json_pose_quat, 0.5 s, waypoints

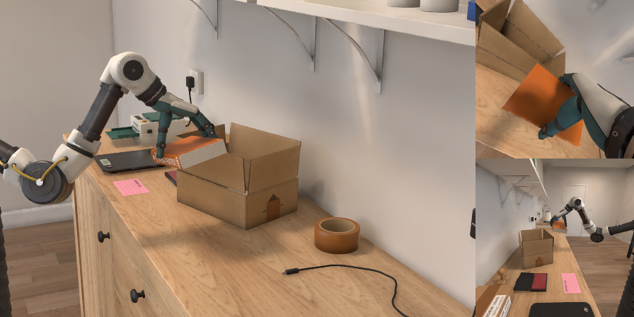R 565 -432 1067, 8 -21 -98, 99 10 6, 96, tips 15 -16 121, 21 109 121, 4 108 125, -12 107 122, -28 104 102. Camera 85 -1834 1517, 38 87 -31, 92 -40 0
{"arm": {"position": [0.565, -0.432, 1.067], "rotation": [0.099, 0.669, 0.735, -0.051], "gripper": 0.096, "thumb": [0.015, -0.016, 0.121], "index": [0.021, 0.109, 0.121], "middle": [0.004, 0.108, 0.125], "ring": [-0.012, 0.107, 0.122], "little": [-0.028, 0.104, 0.102]}}

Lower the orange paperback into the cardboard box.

{"arm": {"position": [0.640, -0.394, 1.136], "rotation": [0.091, 0.610, 0.787, -0.026], "gripper": 0.095, "thumb": [0.007, 0.003, 0.124], "index": [0.021, 0.099, 0.124], "middle": [0.005, 0.093, 0.127], "ring": [-0.011, 0.099, 0.124], "little": [-0.028, 0.099, 0.105]}}
